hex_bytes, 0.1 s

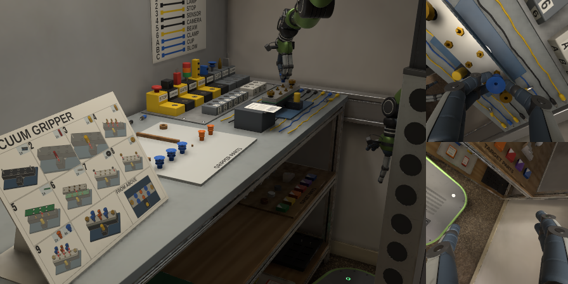R 610 719 1707, -14 87 48, -4 -49 87, 126, tips 0 -75 146, 12 74 147, -12 74 147. L 290 454 1995, 2 100 -6, -25 6 97, 17, tips 0 18 145, 12 -16 147, -12 -17 146. Base. Camera 1440, 0 35 94, 100 -1 0

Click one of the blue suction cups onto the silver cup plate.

8008008008008008000008008008008008008008008008008017FF81E800800800FC1800800800800800800800800800800800800
